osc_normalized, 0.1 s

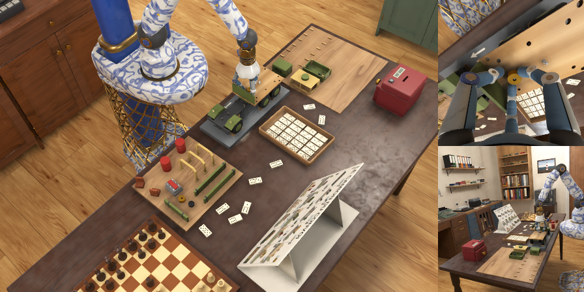R 385 156 110, 0 1 -100, 88 47 1, 30, tips 0 -22 147, 20 11 146, -20 14 147. Base. Camera 1156 -804 1398, -42 42 -80, 76 65 -6

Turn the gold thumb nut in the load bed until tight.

[0.016, 0.038, -0.001, 0.000, 0.000, 0.000, 0.60, 0.000, 0.000, 0.000, 0.000, 0.000, 0.000, 0.000, 0.000, 0.000, 0.000, 0.000, 0.000]
